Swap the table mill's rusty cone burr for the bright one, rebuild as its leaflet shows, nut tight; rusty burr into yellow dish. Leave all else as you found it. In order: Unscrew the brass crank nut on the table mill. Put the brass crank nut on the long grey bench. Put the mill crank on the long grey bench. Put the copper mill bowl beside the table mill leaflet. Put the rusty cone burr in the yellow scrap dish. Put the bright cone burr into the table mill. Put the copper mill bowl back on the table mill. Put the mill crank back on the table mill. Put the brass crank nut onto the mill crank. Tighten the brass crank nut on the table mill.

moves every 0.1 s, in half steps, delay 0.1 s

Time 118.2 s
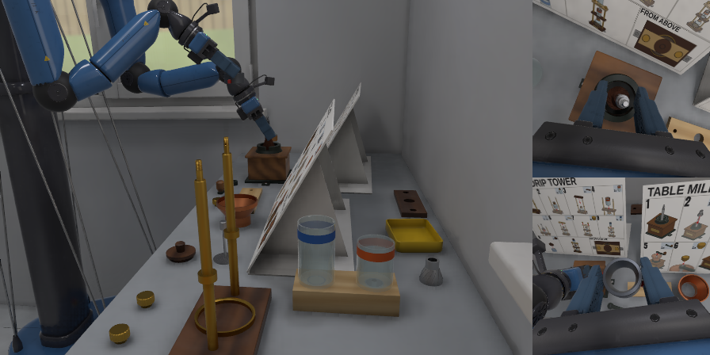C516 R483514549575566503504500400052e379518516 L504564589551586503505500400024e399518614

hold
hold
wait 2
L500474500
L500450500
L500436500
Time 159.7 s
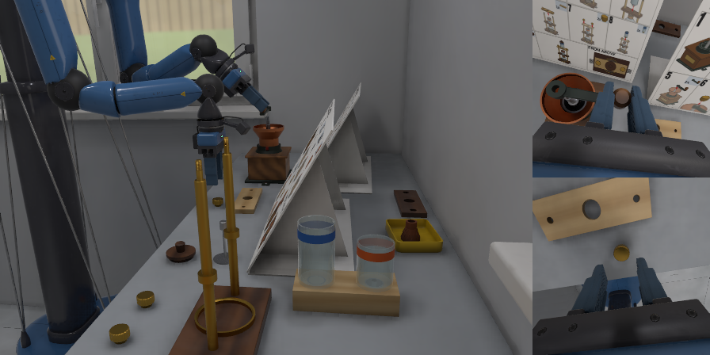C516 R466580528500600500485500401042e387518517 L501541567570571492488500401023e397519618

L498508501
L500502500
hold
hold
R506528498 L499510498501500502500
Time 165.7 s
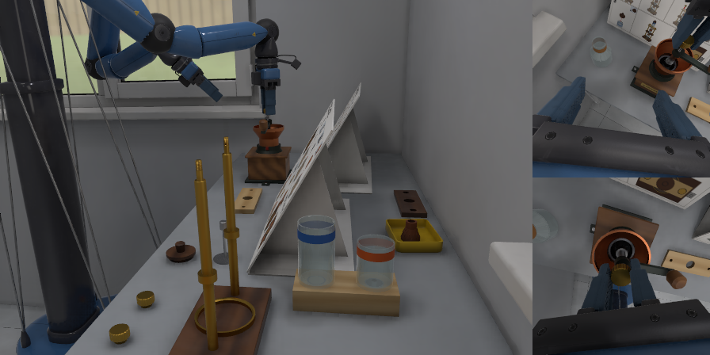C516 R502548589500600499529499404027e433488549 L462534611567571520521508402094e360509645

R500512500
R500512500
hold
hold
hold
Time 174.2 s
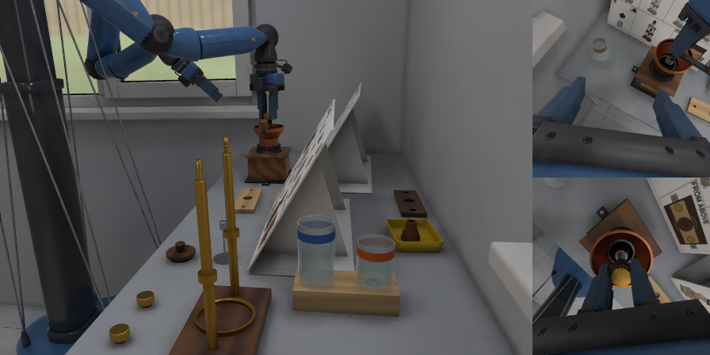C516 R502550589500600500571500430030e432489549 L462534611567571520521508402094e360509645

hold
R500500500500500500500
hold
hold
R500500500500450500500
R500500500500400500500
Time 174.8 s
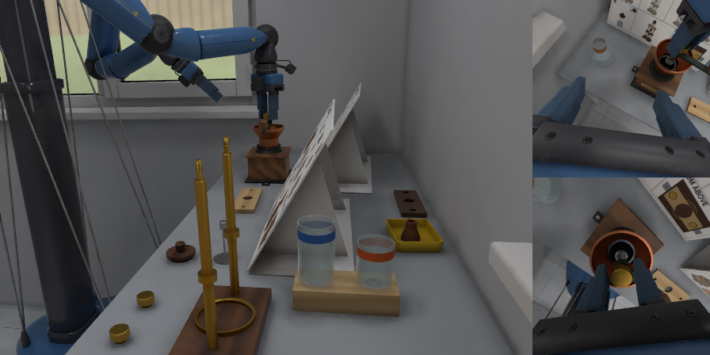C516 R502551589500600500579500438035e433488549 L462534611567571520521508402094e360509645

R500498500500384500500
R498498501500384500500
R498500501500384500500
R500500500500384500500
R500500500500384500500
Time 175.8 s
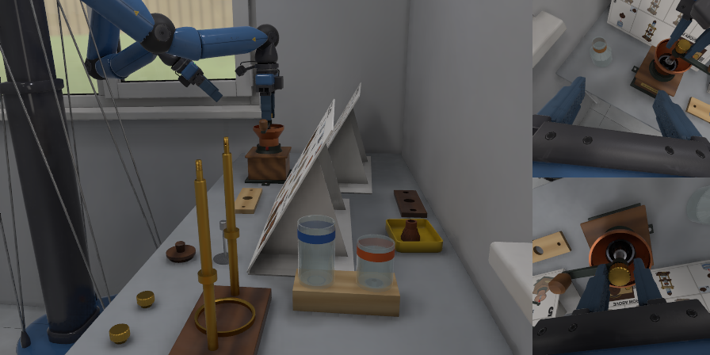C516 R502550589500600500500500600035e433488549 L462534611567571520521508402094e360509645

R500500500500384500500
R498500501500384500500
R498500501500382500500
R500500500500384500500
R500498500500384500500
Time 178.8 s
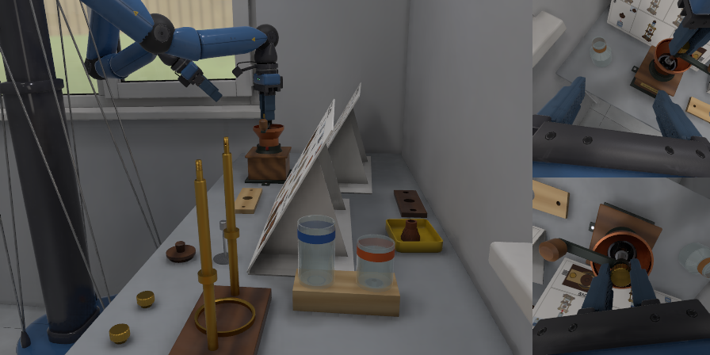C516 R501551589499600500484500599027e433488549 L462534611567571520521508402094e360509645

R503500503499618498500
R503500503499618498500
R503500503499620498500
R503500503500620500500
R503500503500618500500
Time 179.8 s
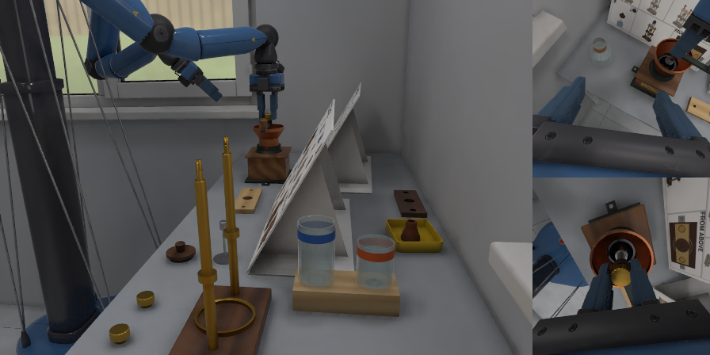C516 R502551589500600500587500451027e433488549 L462534611567571520521508402094e360509645

R501502502500520500500
R500500500500432500500
R500498500500392500500
R500500500500384500500
R500500500500382500500
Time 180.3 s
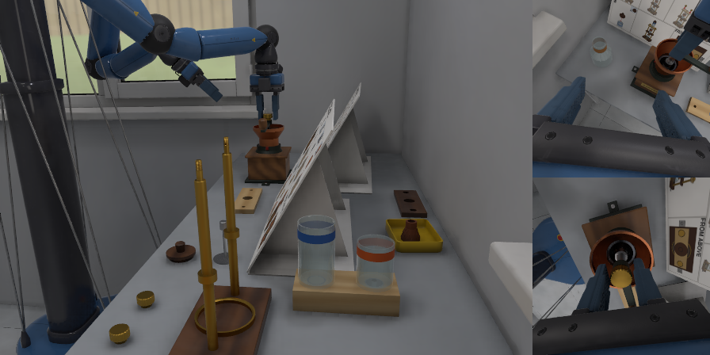C516 R502551589500600500600500500035e433488549 L462534611567571520521508402094e360509645

R499498498500382500500
R499498498500384500500
R500500500500384500500
R500500500500384500500
R498500501500384500500
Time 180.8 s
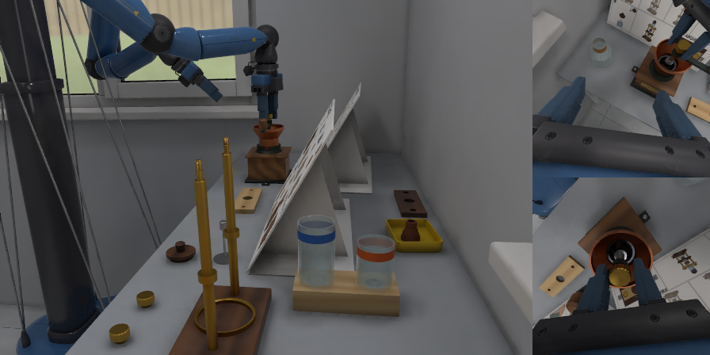C516 R502551589500600500543500590035e433488549 L462534611567571520521508402094e360509645

R498500501500384500500
R500500500500384500500
R500498500500382500500
R500498500500384500500
R500500500500384500500
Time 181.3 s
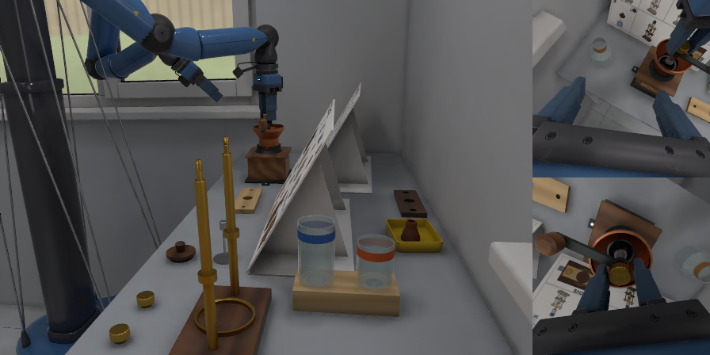C516 R502551589500600500438500578035e433488549 L462534611567571520521508402094e360509645

R500500500500384500500
R500500500500384500500
R499500498500382500500
R499500498500384500500
R500500500500384500500
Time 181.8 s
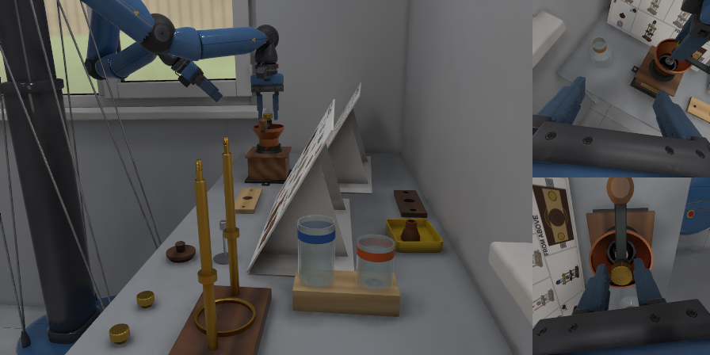C516 R502551589500600500402500478035e433488549 L462534611567571520521508402094e360509645

R500498500500382500500
R500498500500384500500
R500500500500384500500
R500500500500384500465
R500500500500384500500
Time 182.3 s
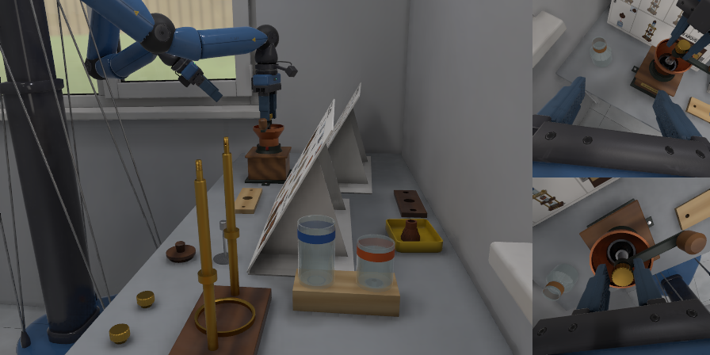C516 R502551589500600500477499403035e433488549 L462534611567571520521508402094e360509645

R500500500502392499500
R498500501502434499500
R499500503500476500500
hold
hold
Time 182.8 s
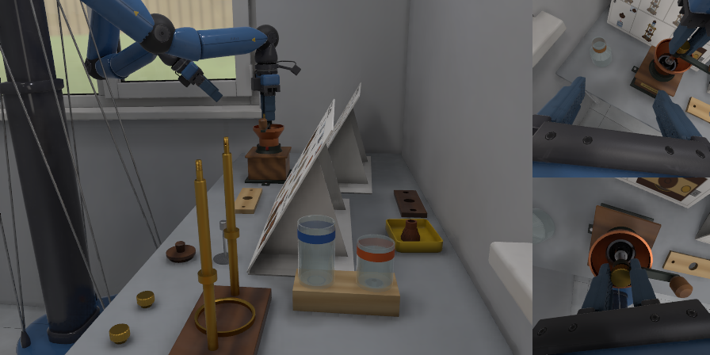C516 R502551589500600500530500405027e433488549 L462534611567571520521508402094e360509645

hold
hold
R499500503500552500500
R499500503500602500500
R499500503500616500500
R499500503500618500500
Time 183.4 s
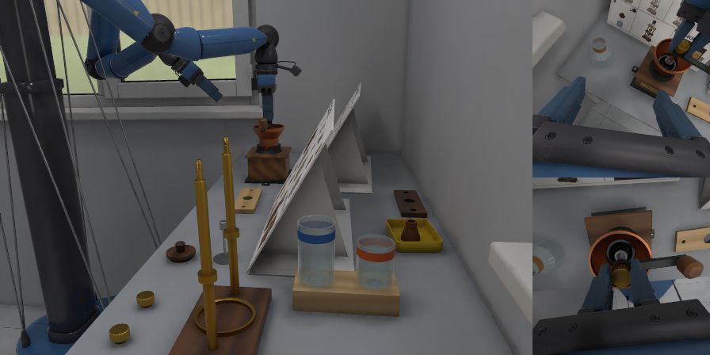C516 R502551589500600500471500404027e433488549 L462534611567571520521508402094e360509645

R499500503500618500500
R499500504500618500500
R499500504500620500500
R499500504500620500500
R499500504500620500500
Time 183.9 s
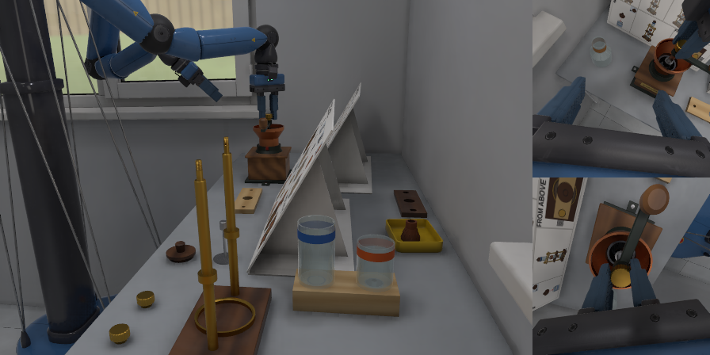C516 R502551588500600500401500484027e433488549 L462534611567571520521508402094e360509645

R500500506500620500500
R502500506500618500500
R502500506500618500500
R502500506500620500500
R502500506500620500500
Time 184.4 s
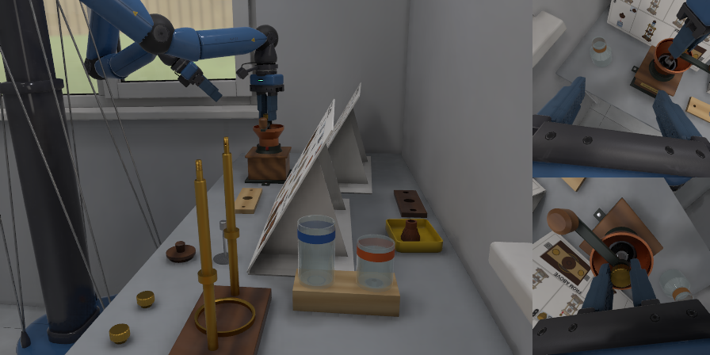C516 R501551589500600500443500582027e433488549 L462534611567571520521508402094e360509645

R504500505500620500500
R504500505500618500500
R503500503500620500500
R503500503499620498500
R503500503499620498500
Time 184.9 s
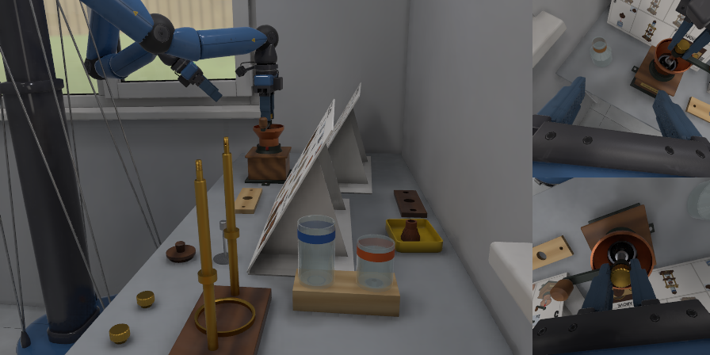C516 R501551589500600500549500587027e433488549 L462534611567571520521508402094e360509645

R503500503500618500500
R503500501500618500500
R503500501500620500500
R503500501500620500500
R503500501500618500510
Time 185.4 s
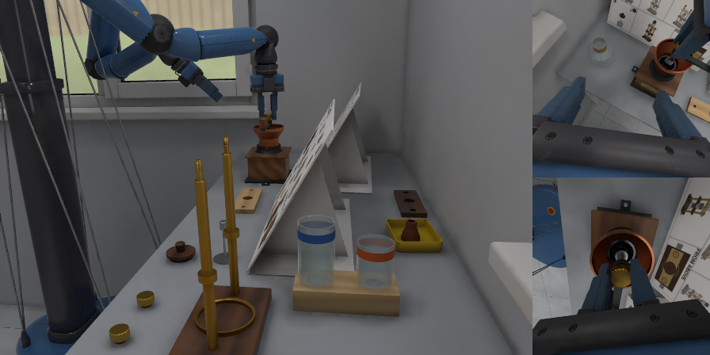C516 R502551589500600500600500493027e433488549 L462534611567571520521508402094e360509645

R503500501500616500508
R501500502500602500500
R501500502500518500500
R501500502500428500500
R500500500500390500500
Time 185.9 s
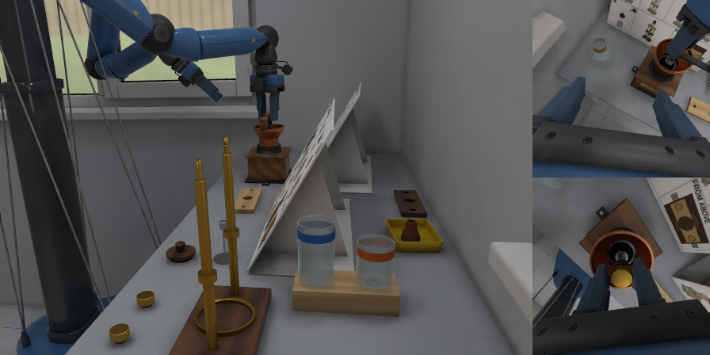C516 R502551589500600500590500457035e433488549 L463534611567571520521508402094e360509645

R497500499500384500500
R497498499500384500500
R499498498500384500500
R500500500500384500500
R500500500500382500500
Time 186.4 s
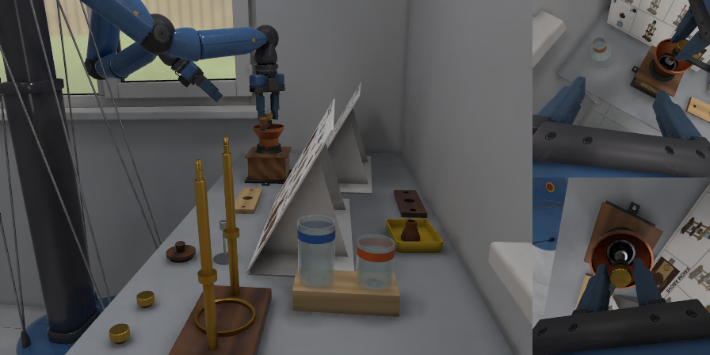C516 R502551589500600500578500562035e433488549 L462534611567571520521508402094e360509645

R500500500500382500500
R500500500500384500500
R500500500500384500500
R500498500500384500500
R500498500500384500500
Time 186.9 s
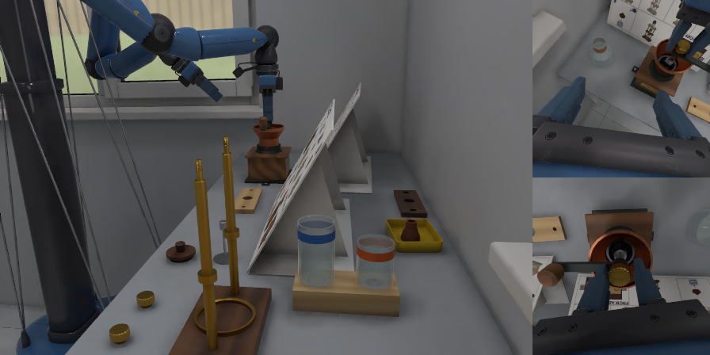C516 R502551589500600500478500598035e433488549 L462534611567571520521508402094e360509645

R500500500500384500500
R499500498500384500500
R499500498500382500500
R498500501500382500500
R500500500500384500500
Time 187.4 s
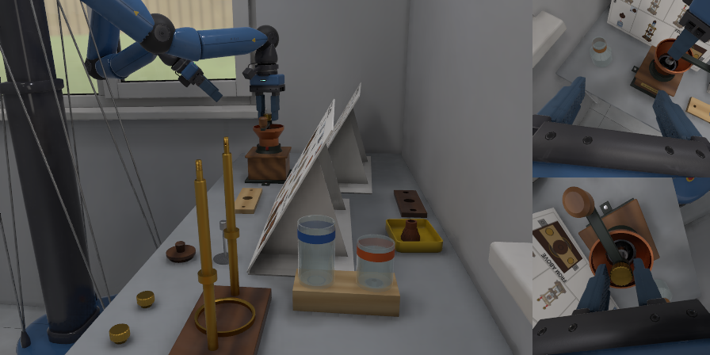C516 R502551589500600500402500522035e433488549 L462534611567571520521508402094e360509645

R500500500500384500500
R500498500500384500500
R500498500500382500500
R500500500500382500500
R500500500500384500500
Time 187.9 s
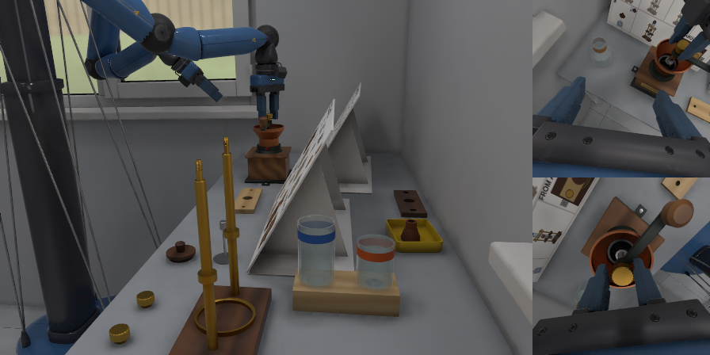C516 R502551589500600500438500422035e433488549 L462534611567571520521508402094e360509645

R500500500500384500465
R500500500500384500500
R498500501502392499500
R498500501502432499500
hold
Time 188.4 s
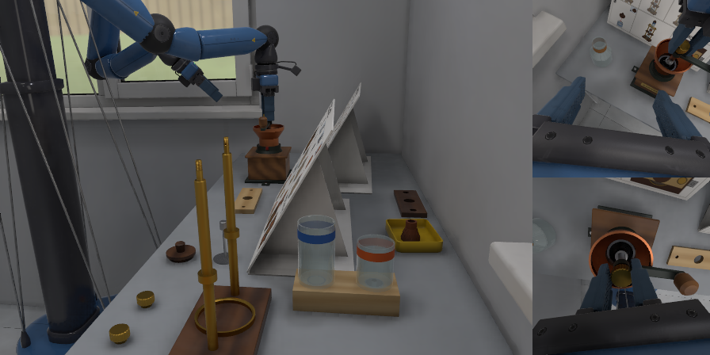C516 R502551589500600500528500404027e433488549 L462534611567571520521508402094e360509645

hold
R499500503500500500500
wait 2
R499500503500546500500
R499500503500590500500
R499500503500604500500
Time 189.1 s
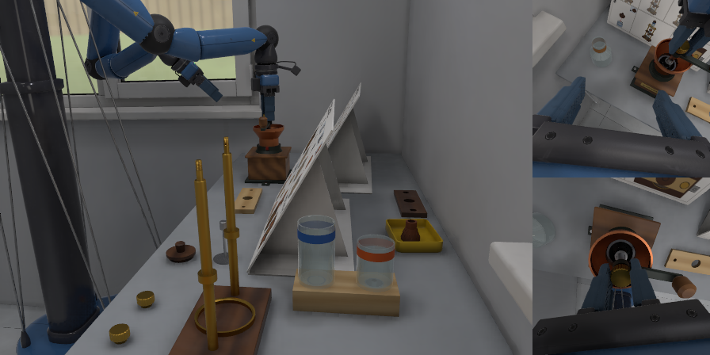C516 R502551589500600500506500400027e433488549 L462534611567571520521508402094e360509645

R499500503500606500500
R499500503500606500500
R499500504500606500500
R499500504500608500500
R499500504500606500500
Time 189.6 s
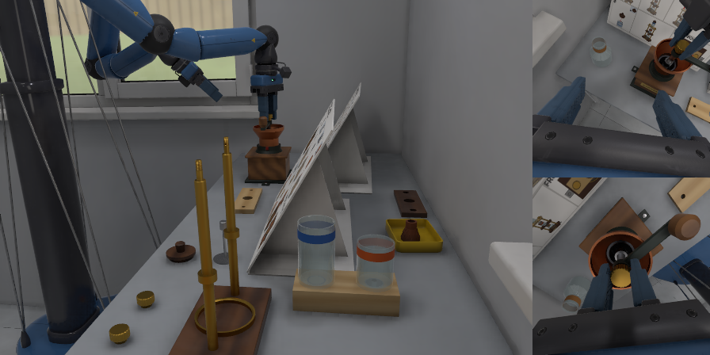C516 R502551589500600500420500441027e433488549 L462534611567571520521508402094e360509645

R499498504500606500500
R499498504500606500500
R501498504500606500500
R502498506500608500500
R502498506500608500500
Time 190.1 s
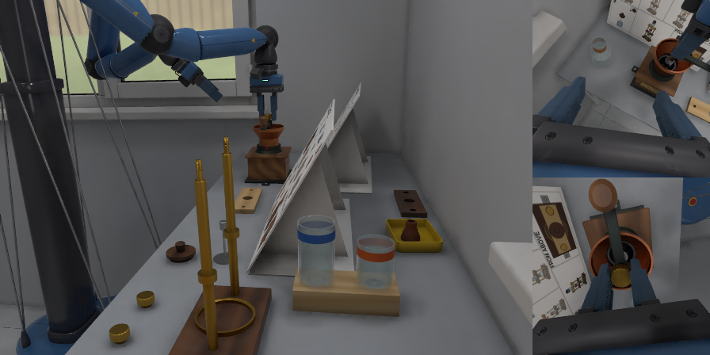C516 R502551588500600499407500536027e433488549 L462534611567571520521508402094e360509645

R502498506500606500500
R502498506500606500500
R504498505502604499500
R503498503502594499500
R503498503499584498500
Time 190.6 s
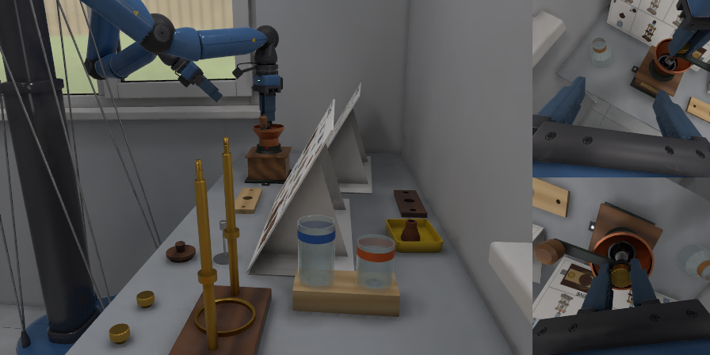C516 R501551589499600500478500598027e433488549 L462534611567571520521508402094e360509645

R503498503499580498500
R503498503502580499500
R503498503502580499500
R500500500500494500500
hold
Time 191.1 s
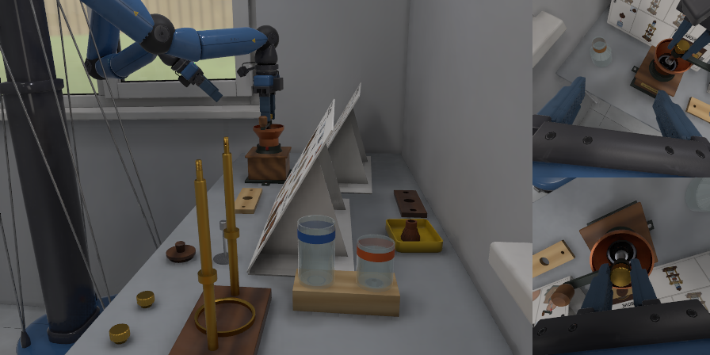C516 R502551589499600501541500591027e433488549 L463534611567571520521508402094e360509645

hold
hold
hold
R499500503497528499500
R501500504497558499500
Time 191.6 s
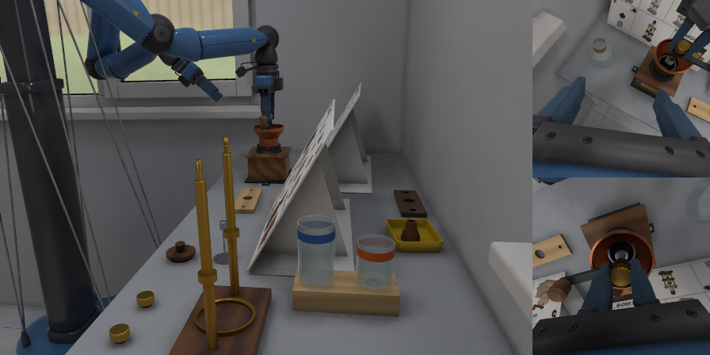C516 R502551589500600500534500594027e433488549 L462534611567571520521508402094e360509645

R501500504500570500500
R501500504500568500500
R501500504500552500500
R501500504500536500500
R501500504502528499500
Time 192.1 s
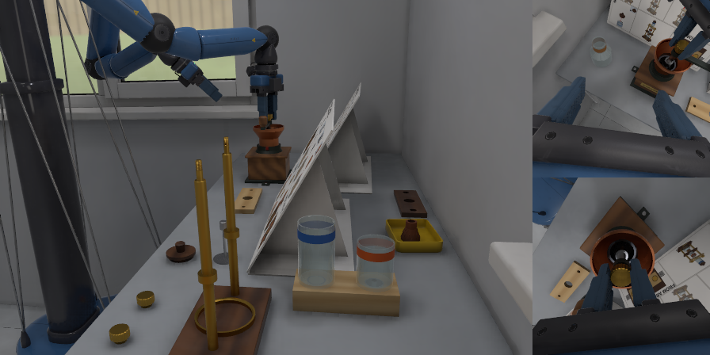C516 R502551589499600499575501566028e433488549 L462534611567571520521508402094e360509645

R501500504502526499500
R503500503500528500500
R503500501499528498500
R503500501499526498500
R501498504500524500500
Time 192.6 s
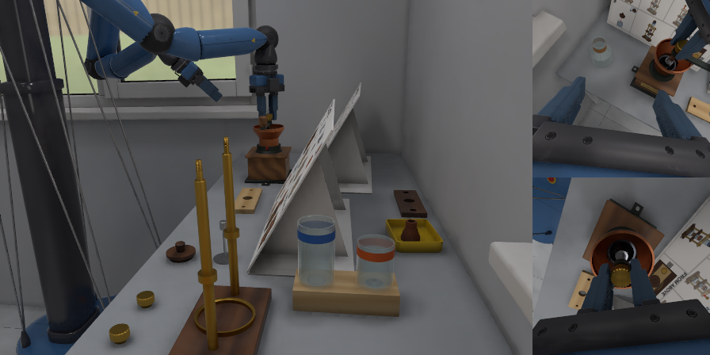C516 R502552589500600499588500547027e433488549 L462534611567571520521508402094e360509645

R501498504500524500500
R503498501500524500500
R503498501502526499500
R503498501502530499500
R500500500500500500500
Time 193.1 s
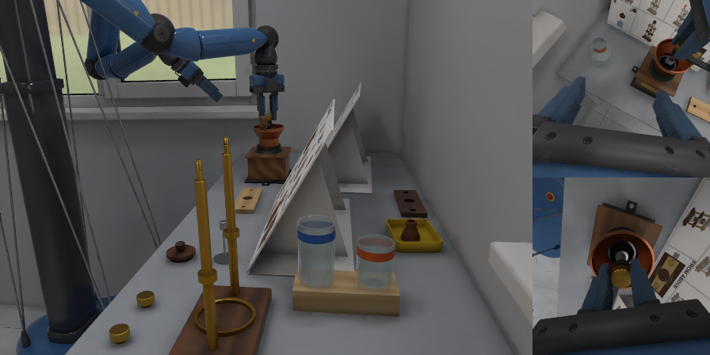C516 R501552589499600500596500527027e433488549 L462534611567571520521508402094e360509645

hold
hold
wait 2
R500500500500502500500
R500500500500516500500
R500500500500534500500
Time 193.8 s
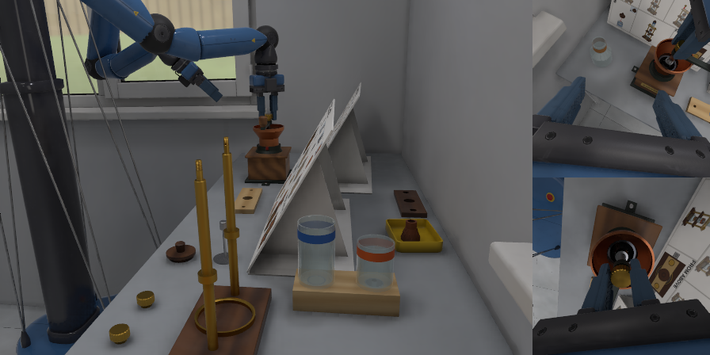C516 R501552589500600500596500528027e433488549 L462534611567571520521508402094e360509645

R500500500500548500500
R500500500500554500500
R500500500500550500500
R499500498500538500515
R497500499500522500500
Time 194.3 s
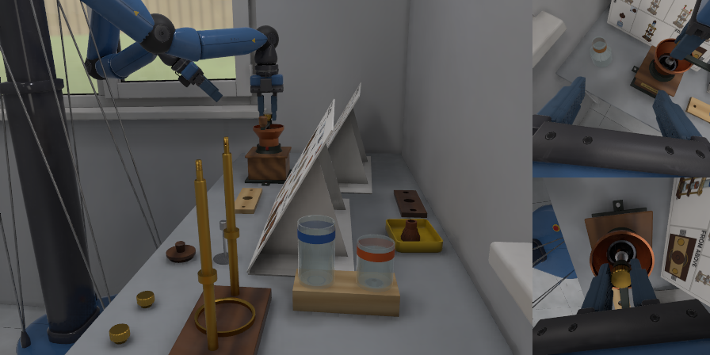C516 R502552589500600500599500486027e433488549 L462534611567571520521508402094e360509645

hold
hold
hold
hold
R503494501
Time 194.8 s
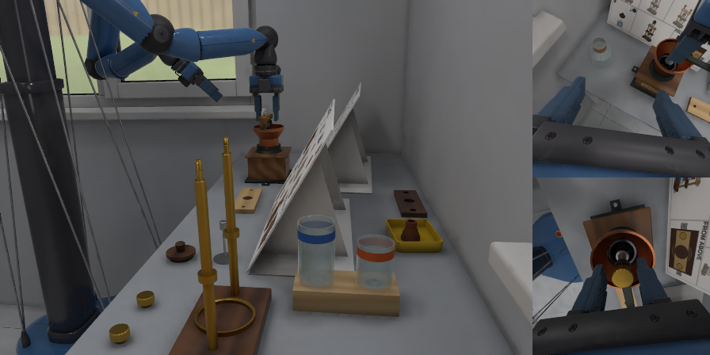C516 R501552589500600500598500483043e432488549 L462534611567571520521508402094e360509645

R502468499
R499442498502500499500
R496438489506502492500
R493444477512506484540
R483450461516508478540
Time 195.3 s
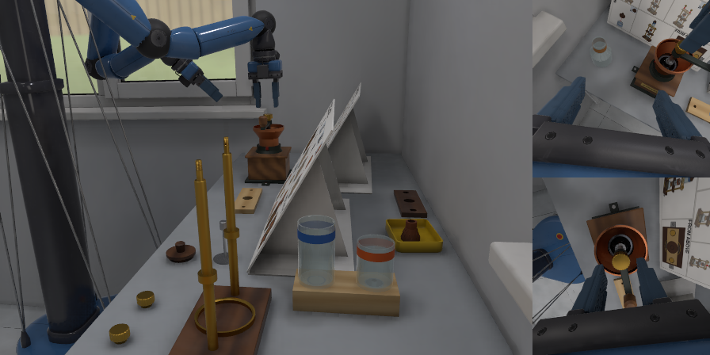C516 R501539587506600505598495480043e428494545 L463534611567571520521508402094e360509645

R480454450519510475540
R477464442519510473540
R476474436519510473540
R475484435519510475535
R472492433519510475500
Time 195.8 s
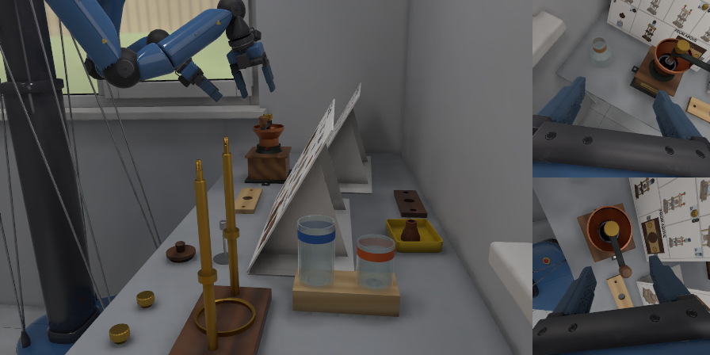C516 R494529571532592521592475469088e410510530 L462534611567571520521508402094e360509645

R472498433519508473500
R474500433519508473500
R477498440518508477500
R481496454513508481500
R490496476507504489500
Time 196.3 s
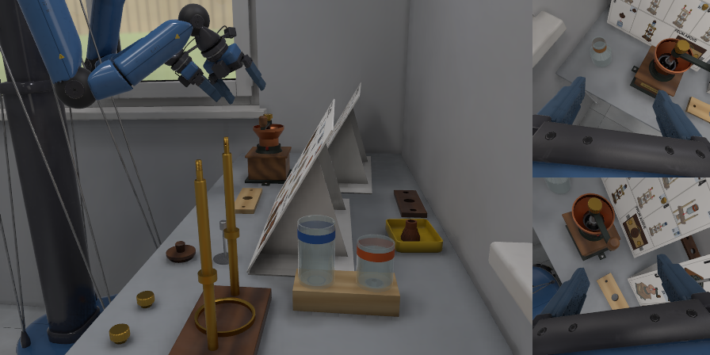C516 R488528554554578532581462457094e387518518 L462534611567571520521508402094e360509645

hold
R502500499
hold
hold
hold
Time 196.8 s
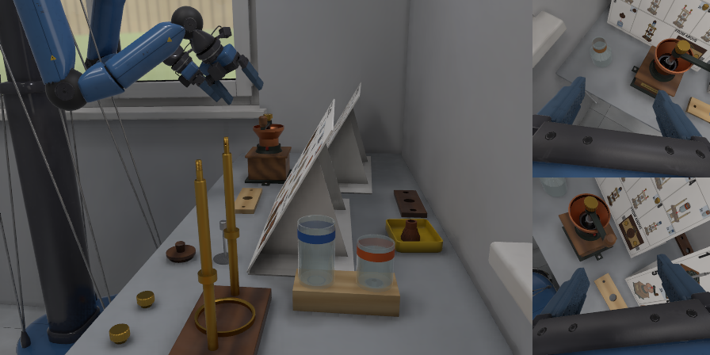C516 R488528553555577533581461456094e386518518 L463534611567571520521508402094e360509645

R498500501
hold
hold
hold
hold
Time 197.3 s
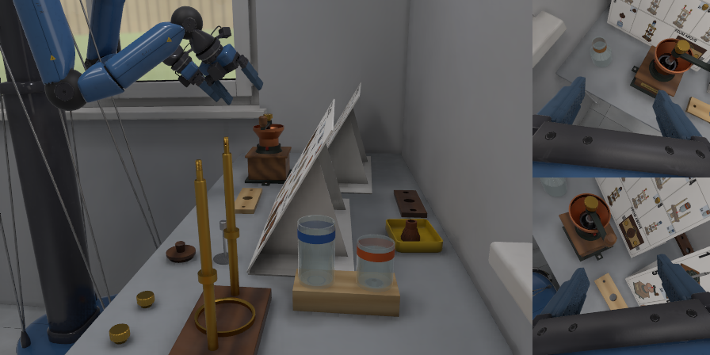C516 R487528554555577533581461456094e385518518 L462534611567571520521508402094e360509645

hold
hold
hold
hold
hold
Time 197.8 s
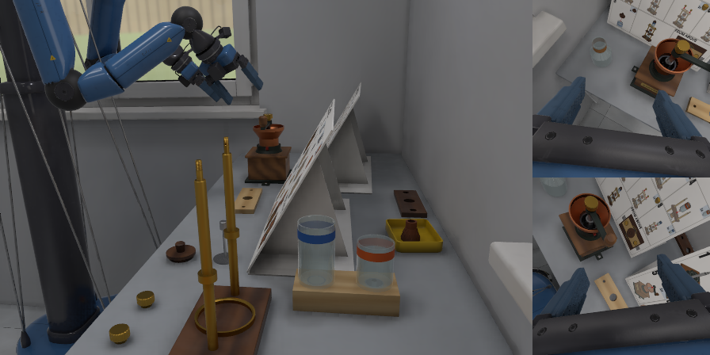C516 R487528553555577533581461456094e385518518 L462534611567571520521508402094e360509645

done
